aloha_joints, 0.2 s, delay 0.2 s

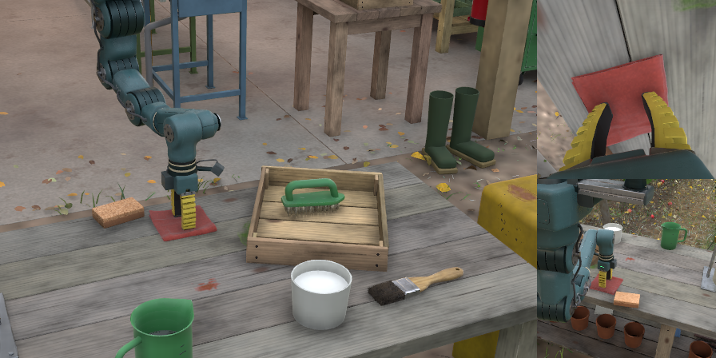R joints -102 -10 67 50 0 -107 102, -24 417 10, 1 1 -100, 1 100 1, 51. Torso joints 191. Base. Camera 496 2033 983, -37 -81 -45, -91 41 2
[-1.777, -0.170, 1.168, 0.875, -0.008, -1.868, 1.782, 0.56, 0.191, 0.000, 0.000, 0.000]

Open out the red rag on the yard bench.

[-1.778, -0.176, 1.181, 0.884, -0.006, -1.887, 1.783, 0.55, 0.191, 0.000, 0.000, 0.000]
